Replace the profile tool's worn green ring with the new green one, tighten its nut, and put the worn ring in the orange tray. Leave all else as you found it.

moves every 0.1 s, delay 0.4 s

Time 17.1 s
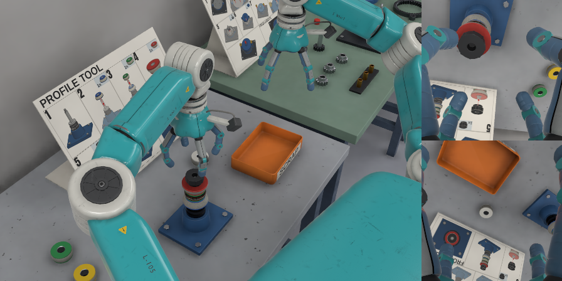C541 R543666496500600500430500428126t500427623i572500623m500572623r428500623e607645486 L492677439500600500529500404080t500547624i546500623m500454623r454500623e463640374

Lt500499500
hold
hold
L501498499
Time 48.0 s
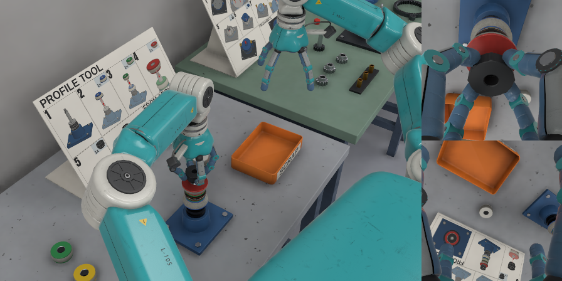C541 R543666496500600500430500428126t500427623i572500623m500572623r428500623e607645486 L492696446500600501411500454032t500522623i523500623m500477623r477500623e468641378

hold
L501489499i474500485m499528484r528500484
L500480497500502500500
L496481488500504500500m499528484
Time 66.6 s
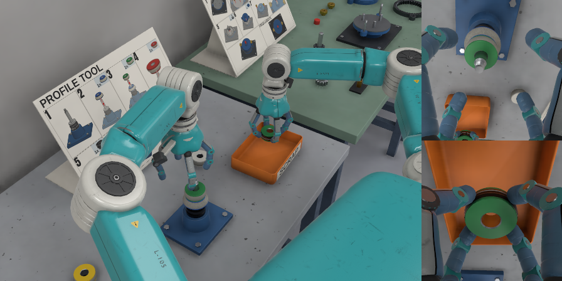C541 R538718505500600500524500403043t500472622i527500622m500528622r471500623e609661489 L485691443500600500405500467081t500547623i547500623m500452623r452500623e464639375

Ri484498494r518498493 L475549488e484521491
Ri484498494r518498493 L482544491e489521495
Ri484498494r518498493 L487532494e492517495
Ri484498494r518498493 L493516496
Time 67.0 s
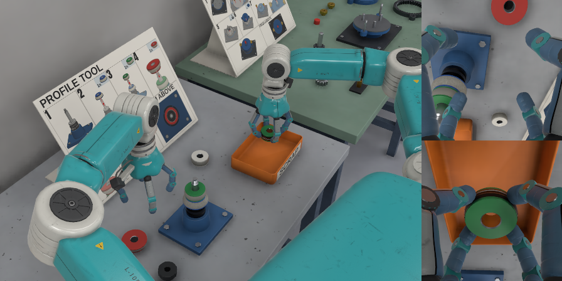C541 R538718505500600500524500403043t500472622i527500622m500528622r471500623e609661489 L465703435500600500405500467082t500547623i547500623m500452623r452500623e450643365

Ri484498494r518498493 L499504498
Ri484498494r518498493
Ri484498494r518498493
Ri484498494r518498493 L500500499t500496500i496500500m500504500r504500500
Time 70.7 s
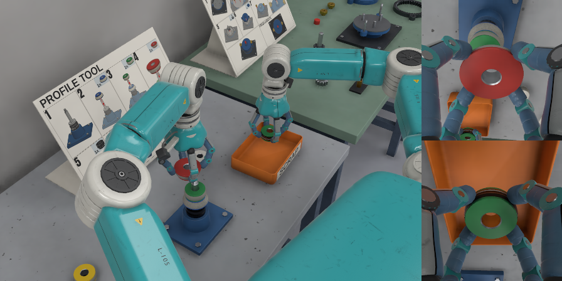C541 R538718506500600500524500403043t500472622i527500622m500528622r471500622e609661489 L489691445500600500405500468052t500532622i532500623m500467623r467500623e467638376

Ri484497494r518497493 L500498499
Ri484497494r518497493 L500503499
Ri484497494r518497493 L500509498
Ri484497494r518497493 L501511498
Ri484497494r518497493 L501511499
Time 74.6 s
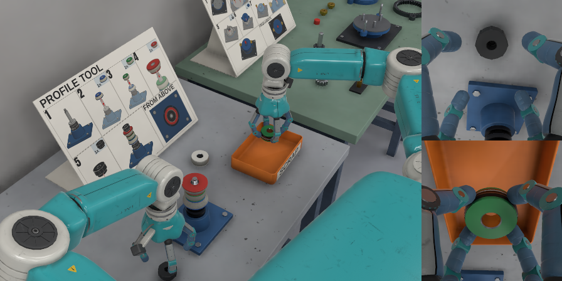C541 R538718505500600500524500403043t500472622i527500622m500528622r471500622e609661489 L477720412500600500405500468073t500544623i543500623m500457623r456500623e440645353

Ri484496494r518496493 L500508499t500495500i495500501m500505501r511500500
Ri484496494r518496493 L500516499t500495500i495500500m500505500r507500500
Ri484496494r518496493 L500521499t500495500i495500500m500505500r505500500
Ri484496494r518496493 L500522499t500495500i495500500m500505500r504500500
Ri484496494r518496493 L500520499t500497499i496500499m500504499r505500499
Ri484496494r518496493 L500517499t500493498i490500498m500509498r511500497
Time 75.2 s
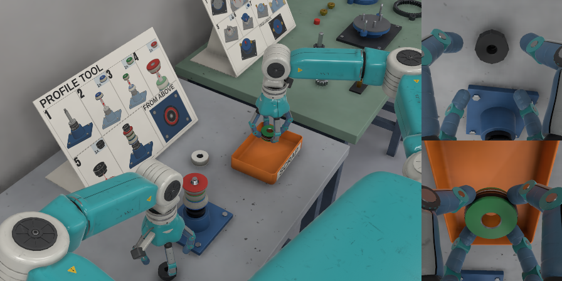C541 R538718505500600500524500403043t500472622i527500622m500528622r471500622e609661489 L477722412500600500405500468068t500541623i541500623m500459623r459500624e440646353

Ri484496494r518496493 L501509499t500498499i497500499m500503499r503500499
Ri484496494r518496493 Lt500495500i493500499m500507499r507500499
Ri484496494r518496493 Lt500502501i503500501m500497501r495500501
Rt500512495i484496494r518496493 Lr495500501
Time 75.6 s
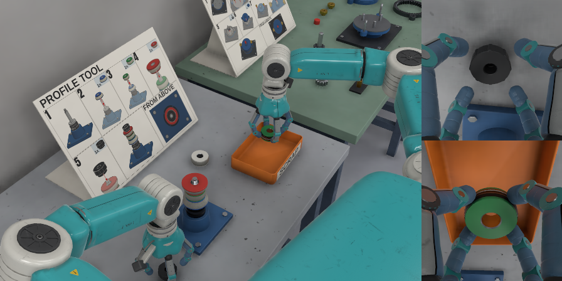C541 R538718505500600500524500403043t500472622i527500622m500528622r471500622e609661489 L477732412500600500405500468057t500535623i536500623m500465623r466500623e440652355

Ri484496494r518496493 Lt500497501i498500501m500502501r502500501
Ri484496494r518496493 L501499499500499500500t500489500i489500500m500511500r510500500
Ri484496494r518496493 Lt500489500r511500500
Ri484496494r518496493 L502499499t500493498i490500497m500510497r510500497
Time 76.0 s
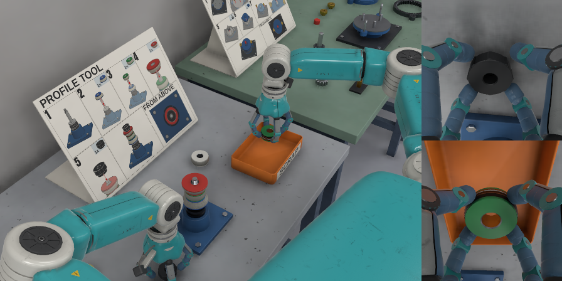C541 R538718505500600500524500403043t500472622i527500622m500528622r471500622e609661489 L477735412500600500405500468049t500532623i531500622m500469622r470500622e440654356

Ri484496494r518496493 Lt500485493i478500489m500522489r522500489
Ri484496494r518496493 Lt500477486i467500479m500533479r533500479
Ri484496494r518496493 L501497499
Ri484496494r518496493 L501490499t500477486i466500478m500533479r533500478
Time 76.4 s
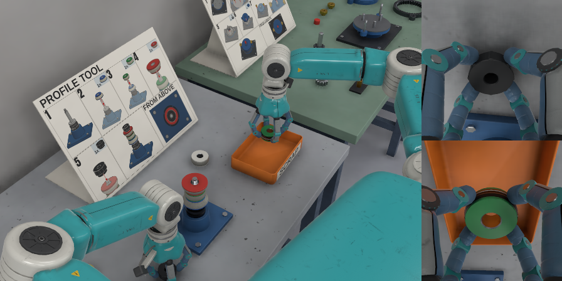C541 R538718505500600500524500403043t500472622i527500622m500528622r471500622e609661489 L477735412500600500406500467036t500524623i525500623m500475623r476500623e440654356

Ri484496494r518496493 L501480500t500476486m500534478r534500477
Ri484496494r518496493 L501467502500497500500i466500478
Ri484496494r518496493 L503456506500493500500e506473498
Ri484496494r518496493 L505449512500490500500
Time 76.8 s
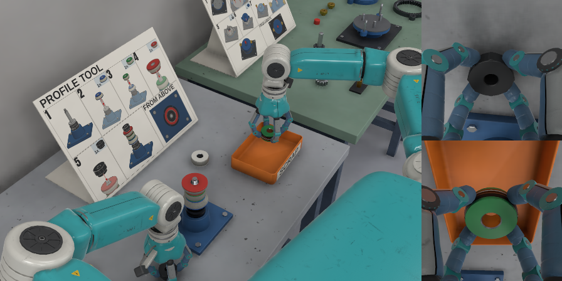C541 R538718505500600500524500403043t500472622i527500622m500528622r471500622e609661489 L477734411500600500406500467032t500522622i523500622m500477622r477500622e440654356

Ri484496494r518496493 L508445517499488500500
Ri484496494r518496493 L509444520499487500500
Ri484496494r518496493 L510446523500487500500
Ri484496494r518496493 L515457533500487501500
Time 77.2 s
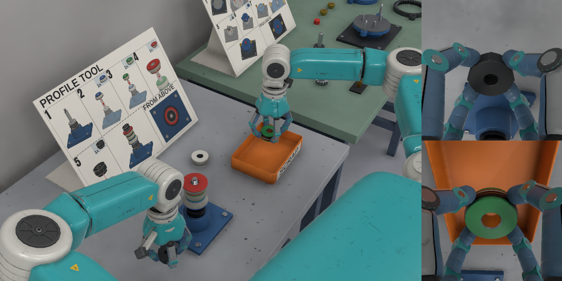C541 R538718505500600500524500403043t500472622i527500622m500528622r471500622e609661489 L478719414500600500408500461032t500522622i523500622m500477622r478500622e441646354

Ri484496494r518496493 L519470543500487501500
Ri484496494r518496493 L520484547500488500500
Ri484496494r518496493 L518493543501490500500
Ri484496494r518496493 L514502531501493500500
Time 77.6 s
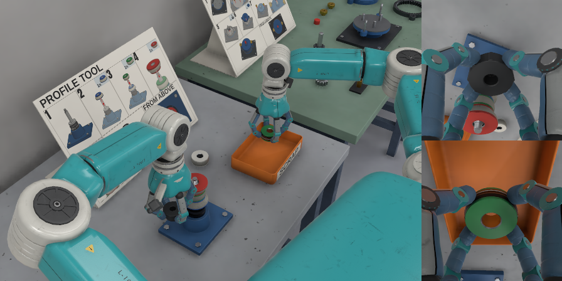C541 R538718505500600500524500403043t500472622i527500622m500528622r471500622e609661489 L482696423500600500418500443032t500522622i523500622m500477622r478500622e448634358

Ri484496494r518496493 L509507519
Ri484496494r518496493 L504506509
Ri484496494r518496493
Ri484496494r518496493
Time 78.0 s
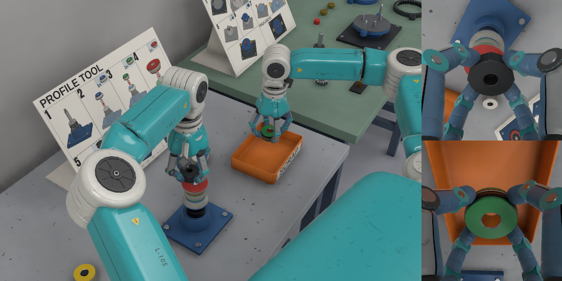C541 R538718506500600500524500403043t500472622i527500622m500528622r471500622e609661489 L490690443500600499428500430032t500522622i523500622m500477622r478500622e464635373

Ri484496494r518496493
Ri484496494r518496493 L500499499501498501500
Ri484496494r518496493 L500502499501490501500
Ri484496494r518496493 L500506499500484500500
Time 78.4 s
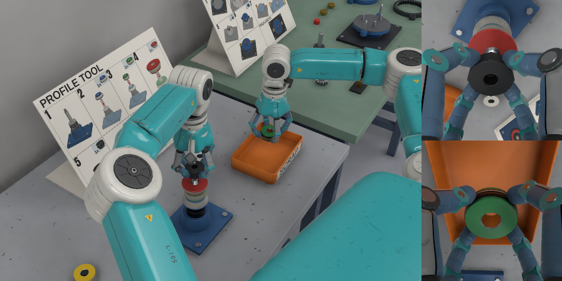C541 R538718505500600500524500403043t500472622i527500622m500528622r471500622e609661489 L492693446501600500429500430032t500522622i523500622m500477622r478500622e470638377

Ri484496494r518496493 L501507499500488500500
Ri484496494r518496493 L501506499
Ri484496494r518496493 L501505499
Ri484496494r518496493 L500504499
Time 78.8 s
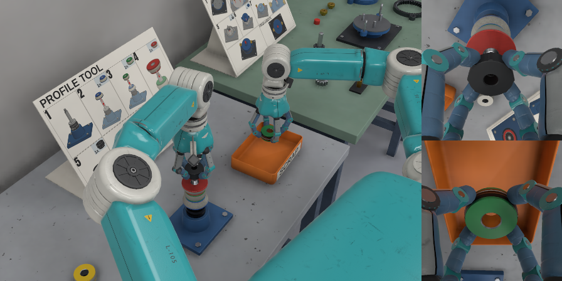C541 R538718505500600500524500403043t500472622i527500622m500528622r471500622e609661489 L491694446500600500436500423032t500522622i523500622m500477622r478500622e469637377

Ri484496494r518496493 L500502499
Ri484496494r518496493
Ri484496494r518496493
Ri484496494r518496493
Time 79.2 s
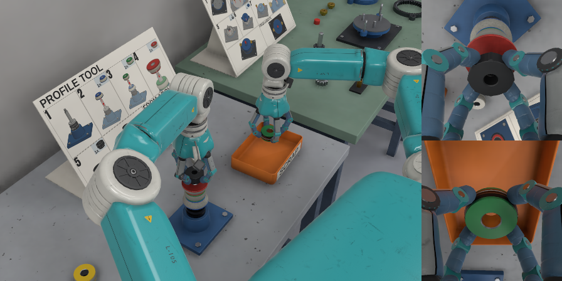C541 R538718505500600500524500403043t500472622i527500622m500528622r471500622e609661489 L492697446500600500442500418032t500522622i523500622m500477622r478500622e469638377

Ri484496494r518496493 L500501499500504500500
Ri484496494r518496493 L500501499500525500500
Ri484496494r518496493 L500501499500548500500
Ri484496494r518496493 L500501499500558500500
Ri484496494r518496493 L500501499500560500500
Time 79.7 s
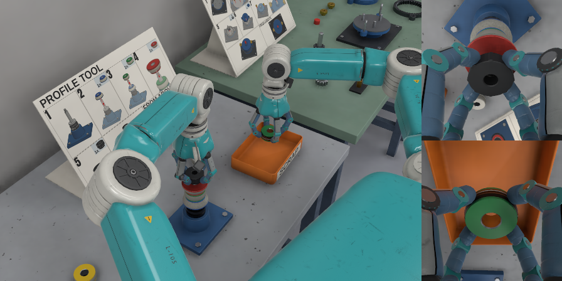C541 R538718505500600500524500403043t500472622i527500622m500528622r471500622e609661489 L492697446500600501442500419032t500522622i523500622m500477622r478500622e469639377

Ri484496494r518496493 L500501499500560501500
Ri484496494r518496493 L501501499500560501500
Ri484496494r518496493 L500501499500560500500
Ri484496494r518496493 L500501499500560500500
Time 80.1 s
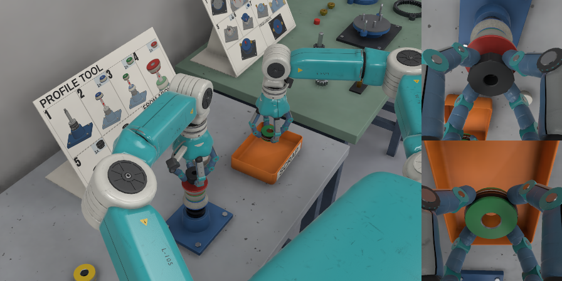C541 R538718505500600500524500403043t500472622i527500622m500528622r471500622e609661489 L492697446500600501407500464032t500522622i523500622m500477622r478500622e467641378

Ri484496494r518496493 L500501499500560500500
Ri484496494r518496493 L500501498500561500500
Ri484496494r518496493 L500501498500560500500
Ri484496494r518496493 L500501499500560500500
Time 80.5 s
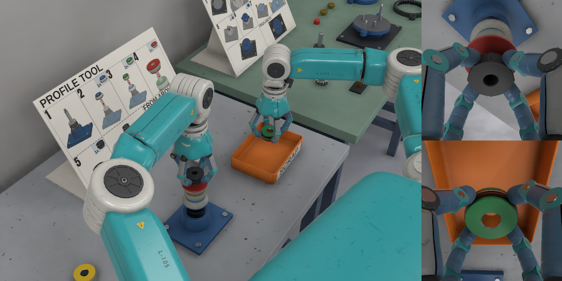C541 R538718505500600500524500403043t500472622i527500622m500528622r471500622e609661489 L492697447500600500420500560032t500522622i523500622m500477622r478500622e467644378

Ri484496494r518496493 L500501499500560500500
Ri484496494r518496493 L500501499500560500500
Ri484496494r518496493 L500501499500561500500
Ri484496494r518496493 L499501499500560500500
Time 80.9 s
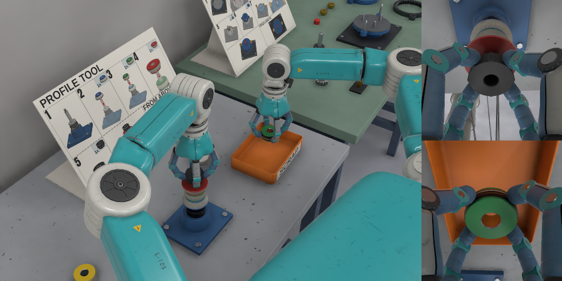C541 R538718505500600500524500403043t500472622i527500622m500528622r471500622e609661489 L492697447500600500496500600032t500522622i523500622m500477622r478500622e466646378

Ri484496494r517496493 L499501499500560500500
Ri484496494r517496493 L499501499500560500500
Ri484496494r518496493 L499501499500560500500
Ri484496494r518496493 L499501499500560500500
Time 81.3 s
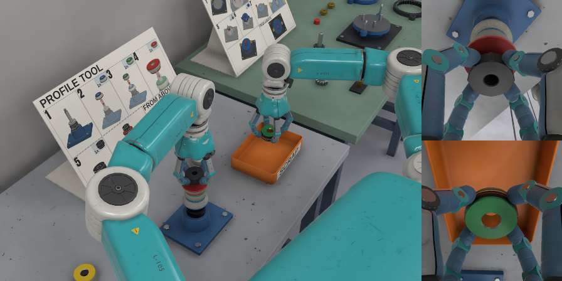C541 R538718505500600500524500403043t500472622i527500622m500528622r471500622e609661489 L492698446500600500576500565032t500522622i523500622m500477622r478500622e466649379

Ri484496494r518496493 L500501500500560500500
Ri484496494r518496493 L500501500500561500500
Ri484496494r518496493 L500501500500560500500
Ri484496494r518496493 L500501500500560500500
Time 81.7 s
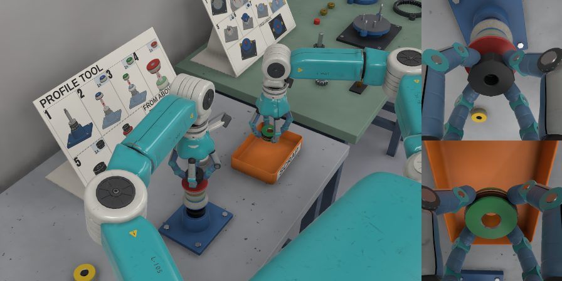C541 R538718505500600500524500403043t500472622i527500622m500528622r471500622e609661489 L492698446500600501598500481032t500522622i523500622m500477622r478500622e465650379

Ri484496494r518496493 L500501500500560500500
Ri484496494r518496493 L500501500500556500500
Ri484496494r517496493 L500501500500536500500
Ri484496494r517496493
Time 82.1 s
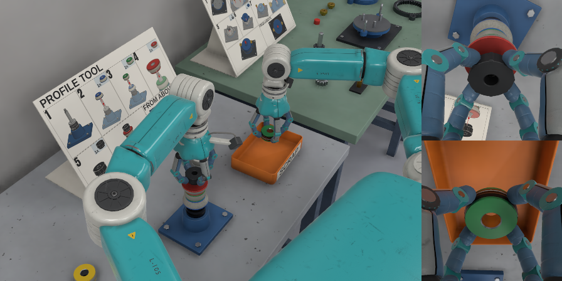C541 R538718505500600500524500403043t500472622i527500622m500528622r471500622e609661489 L492698446500600500547501412032t500522622i523500622m500477622r478500622e465652379

Ri484496494r518496493
Ri484496494r518496493
Ri484496494r518496493 Lt500482491i473499485m500527485r527500485
Ri484495494r517496493 L501500500t500494497i490500496m500510496r510500496
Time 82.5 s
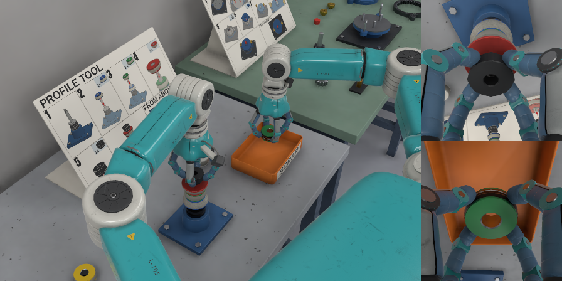C541 R538718505500600500524500403043t500472622i527500622m500528622r471500622e609661489 L492698446500600500485500401032t500522622i523500622m500477622r478500622e465653379

Ri484495494r517496493 L501498500t500501500i501500500m500499500r499500500
Ri484495494r517496493 L501497499t500502500i502500500m500498500r498500500
Ri484495494r518496493 L501497499500496500500t500502500i502500500m500497500r497500500
Ri484495494r518495493 L501497499500475500500t500503500i503500500m500497500r497500500
Ri484495494r517495493 L501497499500453500500
Ri484495494r517495493 L501498499500444500500
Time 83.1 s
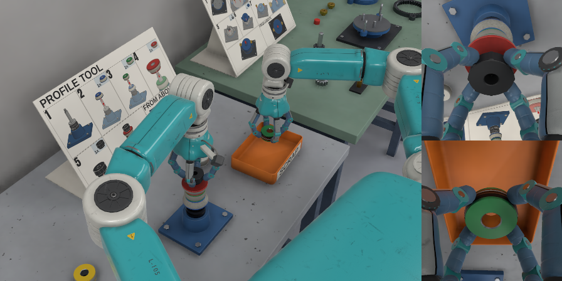C541 R538718505500600500524500403043t500472622i527500622m500528622r471500622e609661489 L492698446500600500483500401036t500524622i525500622m500475622r476500622e465653379

Ri484495494r517495493 L500499499500442500500t500502500i502500500m500498500r498500500
Ri484495494r517495493 L500499499500441500500t500502501i502500501m500498501r497500501
Ri484495494r517495493 L501498499500440500500t500503501i502500501m500498501
Ri484495494r517495493 L501498499500440500500i502500501m500498501
